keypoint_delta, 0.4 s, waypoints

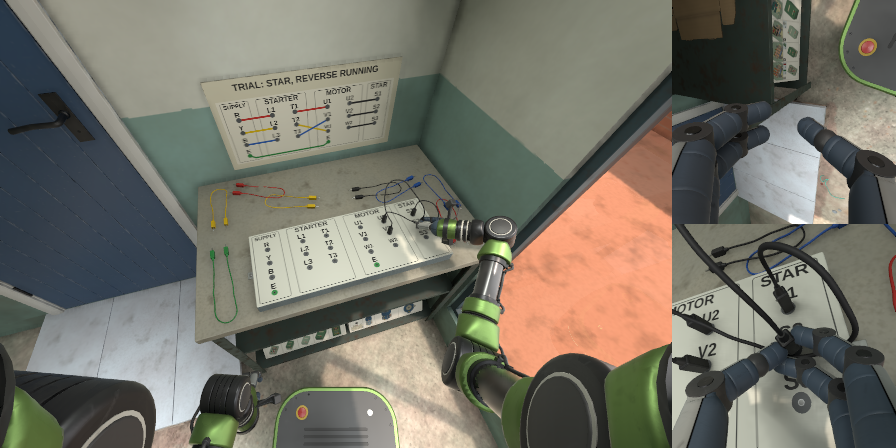R 286 700 536, -33 65 68, 94 23 23, 0, tips 0 -6 142, 12 14 148, -12 -3 141. L -220 856 84, -7 90 43, 16 44 -88, 22, tips 0 20 145, 12 -19 146, -12 -19 146. Base. Head 0 53. Camera 1551, 0 80 60, 100 0 0

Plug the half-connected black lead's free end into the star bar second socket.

R499512502495499498504501500t500524484i500470484m500487492 L500500500501502496499498504t500499500i500499500m500500500 B500500500
